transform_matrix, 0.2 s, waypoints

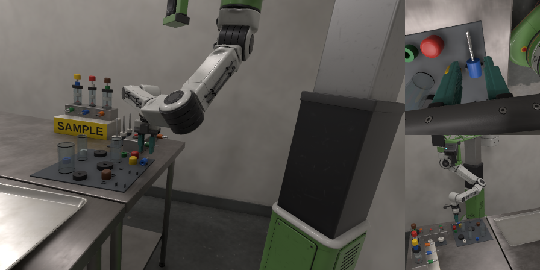R 521 229 64, 0 0 -100, -64 -77 0, 35. Base. Camera -314 545 373, 79 -56 -24, -55 -83 12
matrix: 0.770 -0.639 0.002 0.521 -0.639 -0.770 -0.002 0.229 0.003 0.000 -1.000 0.064; gripper: 0.035
base: 0.000 0.000 0.000

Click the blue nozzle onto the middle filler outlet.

matrix: 0.770 -0.638 0.002 0.522 -0.638 -0.770 -0.002 0.229 0.003 0.000 -1.000 0.020
base: 0.000 0.000 0.001
